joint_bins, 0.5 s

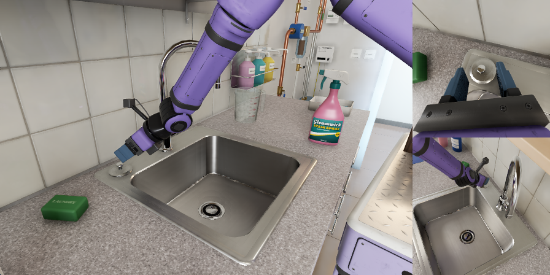R joints 63 51 -10 94 -46 -24 -138, 540 -815 982, 46 -64 -62, -82 -57 -2, 52. Camera 821 -221 1298, -65 -64 -40, -71 71 1

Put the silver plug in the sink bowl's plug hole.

126 146 128 108 130 130 131 140
